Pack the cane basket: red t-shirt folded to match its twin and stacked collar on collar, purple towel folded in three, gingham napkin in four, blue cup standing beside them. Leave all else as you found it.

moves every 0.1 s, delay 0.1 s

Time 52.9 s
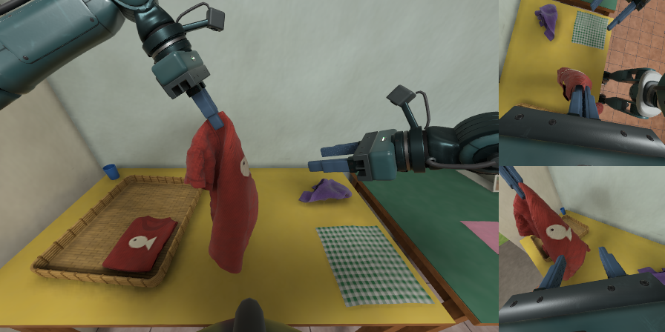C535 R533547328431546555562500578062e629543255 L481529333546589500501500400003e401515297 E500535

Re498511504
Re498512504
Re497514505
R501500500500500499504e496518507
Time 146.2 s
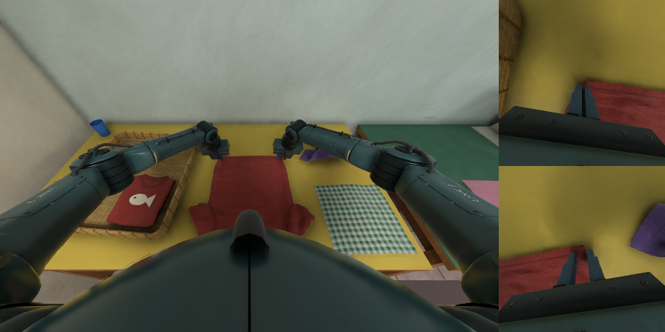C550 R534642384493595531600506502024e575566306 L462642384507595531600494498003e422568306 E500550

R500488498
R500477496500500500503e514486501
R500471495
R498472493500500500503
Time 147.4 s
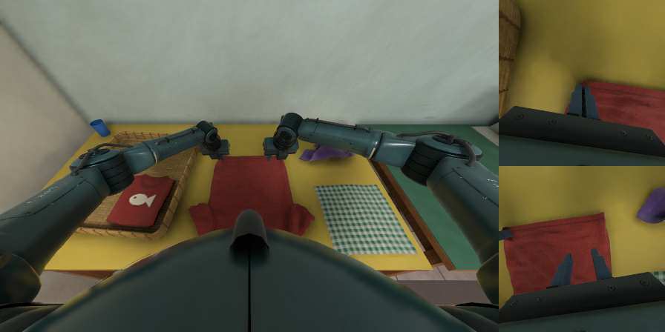C550 R519622362492594533599503514035e586557305 L462642384507595531600494498003e422568306 E500550

R477489470500495499500
R477489470501494499503
R478489470501494499500
R479489472500495498500
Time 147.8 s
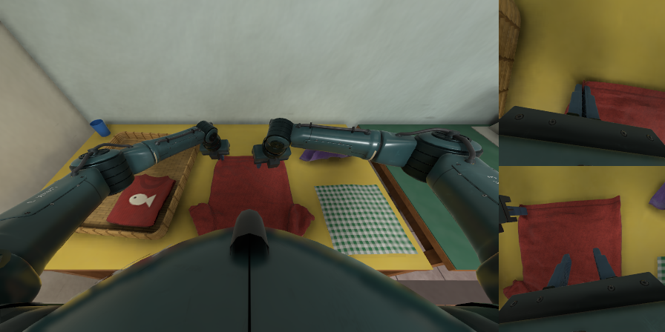C550 R509617350491594533597501522042e584556306 L462642384507595531600494498003e422568306 E500550

R487493483500497499500
hold
hold
hold
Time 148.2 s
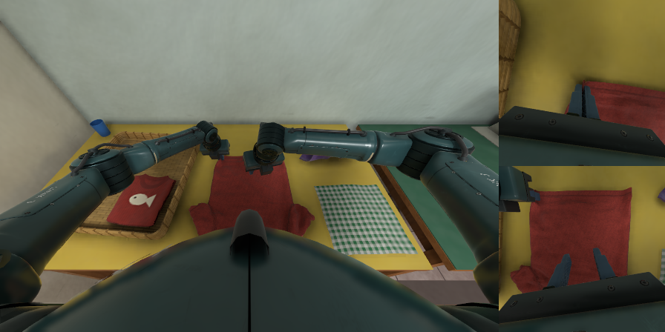C550 R505614344491594533597500526042e582556307 L462642384507595531600494498003e422568306 E500550

R484502492501498500500
R469505484503496501500e477503507
R462506480503495501500
R463505480503495501500
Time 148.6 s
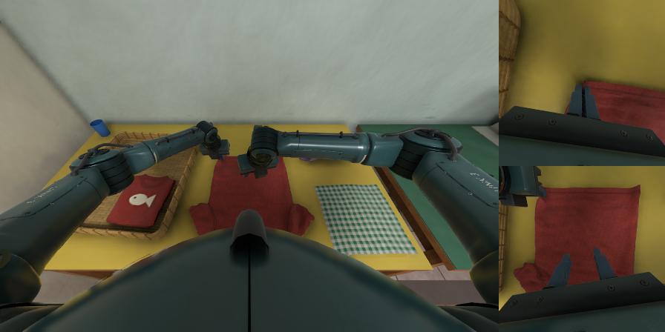C550 R498615340490593535596500529042e578557308 L462642384507595531600494498003e422567306 E500550

R463505480503495501500
R463505480503495502500
R463505480503495502500
R464505480503495501500
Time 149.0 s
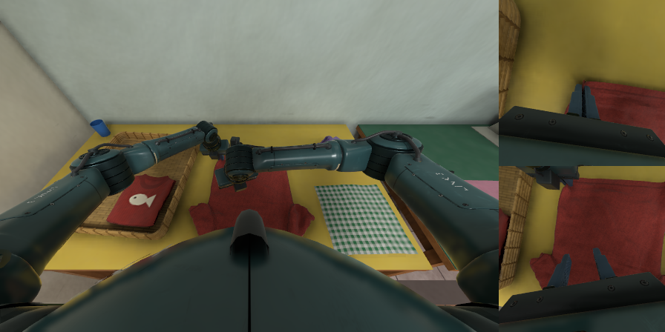C550 R480618331484591538593501537042e562562310 L462642384507595531600494498003e422568306 E500550

R463505480503495501500e467505500
R463505481503495501500e467503499
R463504481503495501500
R464504480503495502500
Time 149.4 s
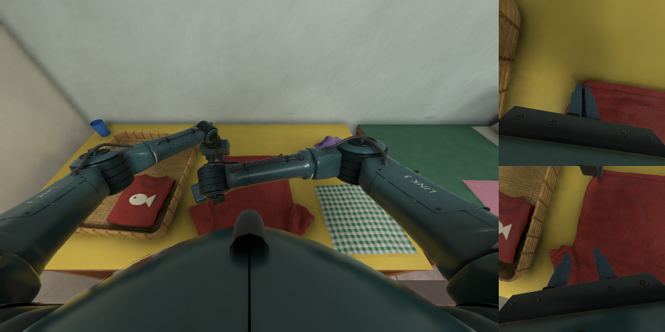C550 R464620322480589541590500543042e548564310 L462642384507595531600494498003e422567306 E500550

R463505480503495502500
R466505481503495501500
R479503488
R493501496
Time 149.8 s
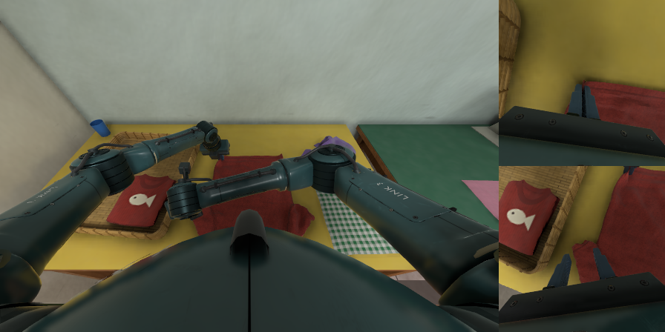C550 R450622314476587543587499549042e536567306 L462642384507595531600494498003e422568306 E500550

hold
hold
R499510500
R499520501499499500500e499506497
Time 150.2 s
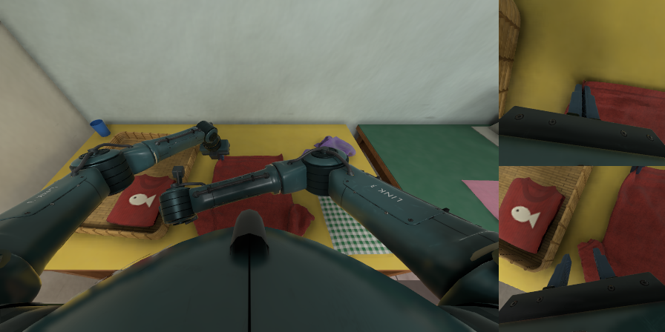C550 R449622314476587543587500549042e535567306 L462642384507595531600494498003e422568306 E500550

R499525501e499507496
R499524501499500500500
R498524501499500500500
R498524501
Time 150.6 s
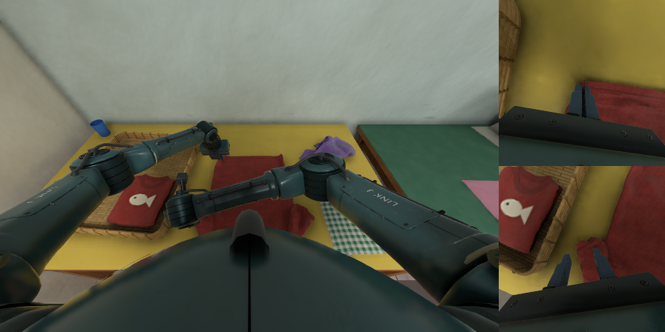C550 R449631314476587542587500550042e535570304 L462642384507595531600494498003e422568306 E500550

R499524501499500500500
R499523500
R500514500499500500500
hold
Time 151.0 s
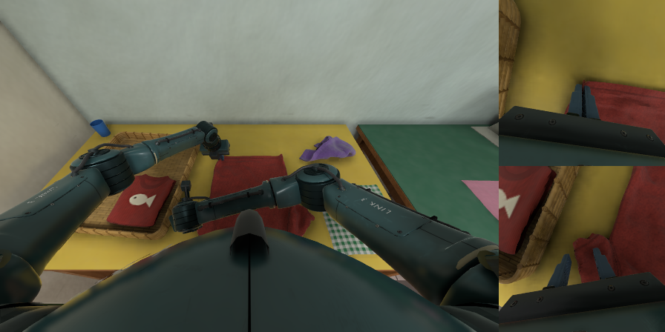C550 R448643314476588541587500550042e534575301 L462642384507595531600494498003e422568306 E500550

R500500501
hold
hold
R500501500
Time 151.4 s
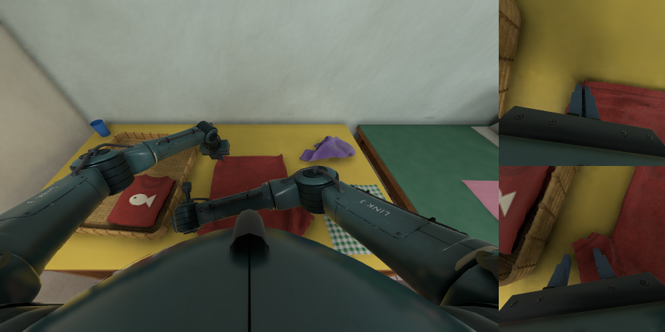C550 R448643315476588540587501550042e534575301 L462642384507595531600494498003e422568306 E500550

R500502500
R500503500
R500503500500500500491
hold
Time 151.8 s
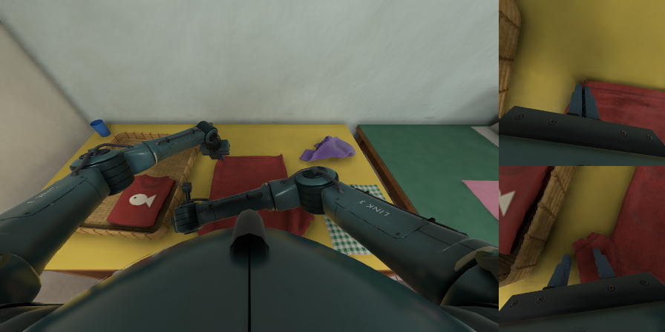C550 R448643315476588541587501550041e533576301 L462642384507595531600494498003e422568306 E500550

hold
hold
R500502499500500500492
hold
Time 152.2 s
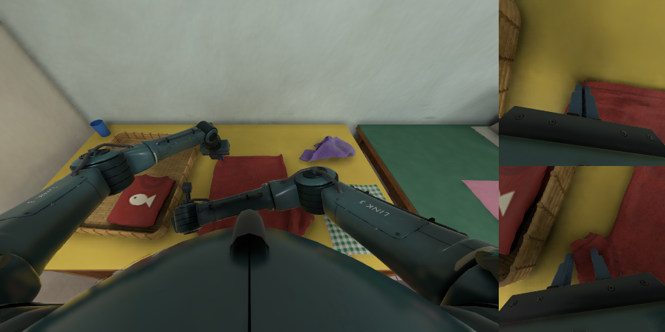C550 R448643315476588541587500550029e533576301 L462642384507595531600494498003e422568306 E500550

R499503499
hold
R500502499499499500492
hold
R500503499499500500497
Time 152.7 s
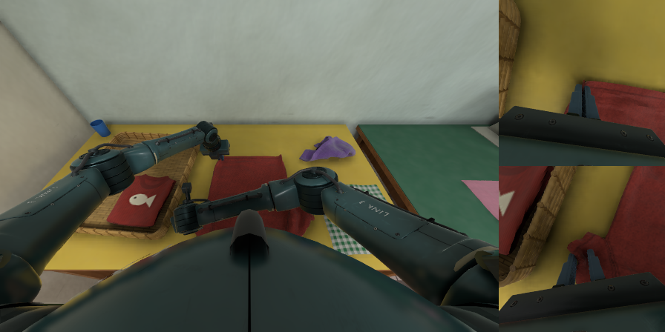C550 R448643315476588541586500551018e533576301 L462642384507595531600494498003e422568306 E500550

hold
R500503499499500500494
hold
hold
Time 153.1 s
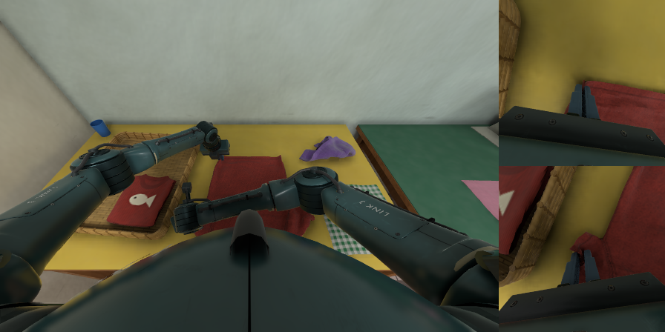C550 R448643315476588541586500550009e533576301 L462642384507595531600494498003e422568306 E500550

hold
R499502499500500501495
hold
R500503500499500500500
hold
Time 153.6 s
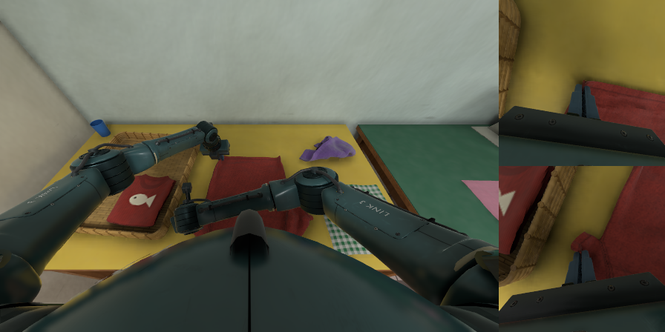C550 R448643315476588541586500550003e533576300 L462642384507595531600494498003e422568306 E500550

hold
R500503500500500500490
hold
R500502499
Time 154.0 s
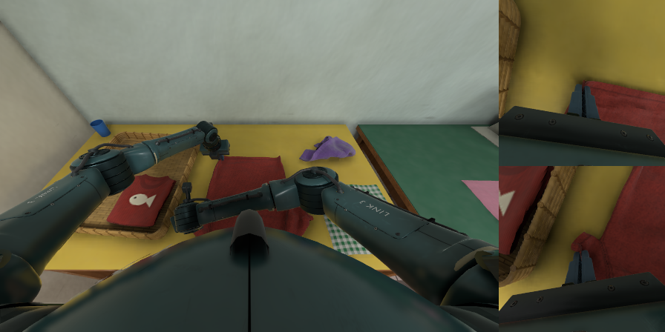C550 R448643315476588541586500550003e533576301 L462642384507595531600494498003e422568306 E500550

hold
R500503500
hold
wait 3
R502492499499504500500 L501495500
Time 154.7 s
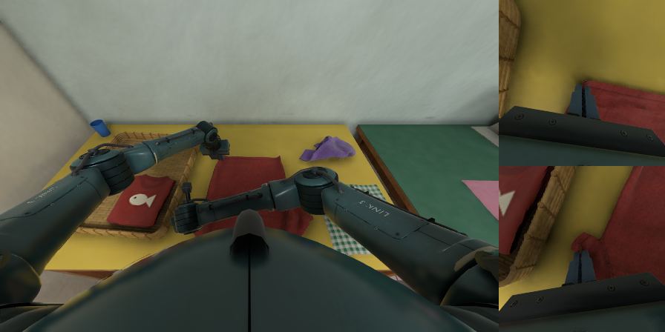C550 R448643315476588541586500550003e533576300 L462642384507595531600494498003e422568306 E500550

R504482499498509500500 L502490500501500500500
R507476500498511500500 L503487500502500501500
R510476500498511500500 L504488500502499501500
R514477501498511500500 L507489500
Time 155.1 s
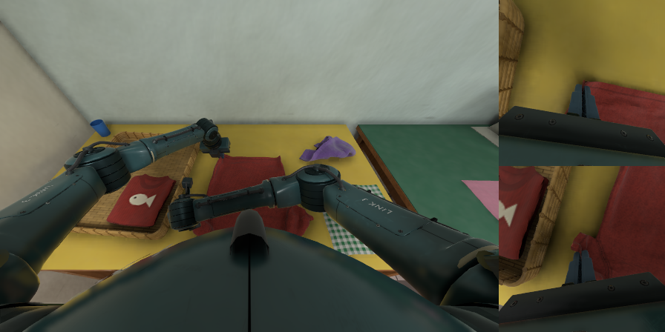C550 R450636315481589541592502539003e534575301 L463638384506594533600495498003e420566306 E500550

R517478501499511500500 L509490500501500501500
R520480500499511499500e511493507 L511491500502500501500
R523483500498511499500e513494507 L512492499
R525486500498511500500e516497505 L512493499501500500500
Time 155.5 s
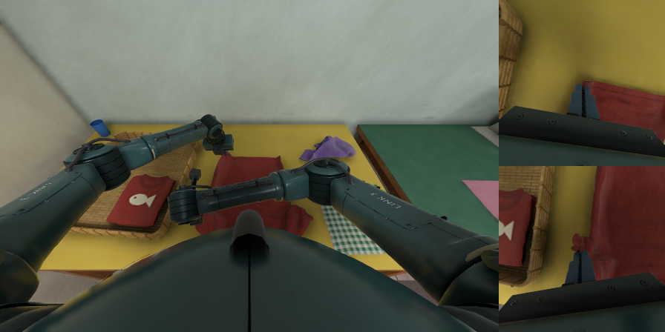C550 R459626315489590542598502522003e540572305 L468633384505594535600496498003e421564307 E500550

R527489500498511500500 L513494500502500501500
R528492501498511500500 L514496500
R529495501498511499500 L515498500502499501500
R529498500499511499500 L514500500
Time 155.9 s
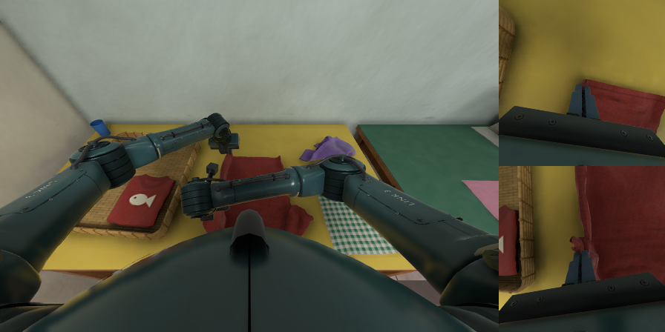C550 R471622315495591540600503506003e548572306 L473631384504593537600497499003e425564308 E500550

R529501500499511500500 L514501499501500501500
R528505500498510500500e521503499 L514503499502500501500e510499502
R527507501498510500500e520503498 L513504499
R526510501498511499500e518505496 L513505500502500500500
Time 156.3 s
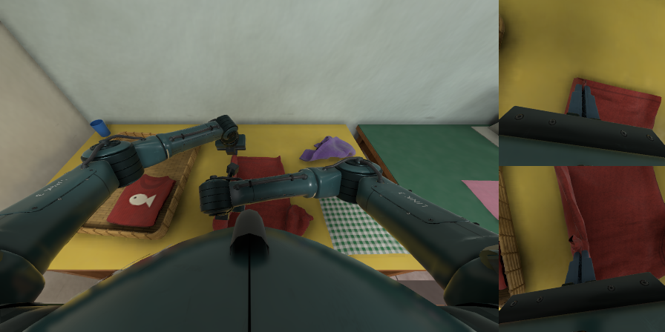C550 R483624315501592539600502491002e557574305 L479632384502592539600498499003e429564309 E500550

R524513500498511499500e516508494 L512507500
R522517500498511500500e514508494 L511509499501499501500
R519519500499511500500 L509509499502499501500
R515521500499511500500 L508510500
